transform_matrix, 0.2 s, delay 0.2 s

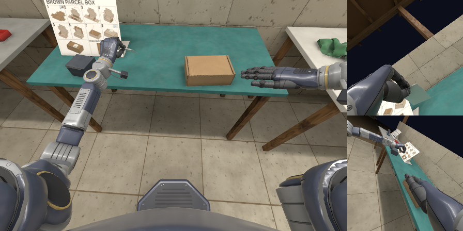R 403 -304 1002, 6 18 -98, 69 70 17, 30, tips 56 104 74, 27 144 97, 4 153 102, -18 144 97, -40 123 85. L 741 247 967, 85 -16 -50, -49 10 -87, 0, tips 15 -40 124, 21 -50 125, 4 -52 123, -12 -46 120, -28 -49 109. Base. Head 0 58. Camera 103 -1 1367, 53 0 -85, 0 -100 0
right matrix: -0.718 0.693 0.060 0.403 0.691 0.701 0.177 -0.304 0.081 0.169 -0.982 1.002; gripper: 0.030; thumb: 0.056 0.104 0.074; index: 0.027 0.144 0.097; middle: 0.004 0.153 0.102; ring: -0.018 0.144 0.097; little: -0.040 0.123 0.085
left matrix: -0.188 -0.490 0.851 0.741 -0.982 0.096 -0.162 0.247 -0.002 -0.867 -0.499 0.967; gripper: 0.000; thumb: 0.015 -0.040 0.124; index: 0.021 -0.050 0.125; middle: 0.004 -0.052 0.123; ring: -0.012 -0.046 0.120; little: -0.028 -0.049 0.109
base: 0.000 0.000 0.000
head: 0.000 1.011

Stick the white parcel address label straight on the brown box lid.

right matrix: -0.719 0.693 0.061 0.403 0.691 0.701 0.178 -0.304 0.080 0.170 -0.982 1.002; thumb: 0.056 0.104 0.075; index: 0.027 0.143 0.098; ring: -0.018 0.144 0.098
left matrix: -0.188 -0.489 0.852 0.740 -0.982 0.096 -0.162 0.246 -0.002 -0.867 -0.499 0.967; thumb: 0.018 -0.054 0.119; index: 0.021 -0.045 0.124; middle: 0.005 -0.048 0.121
base: 0.057 -0.108 0.018
head: -0.002 1.010
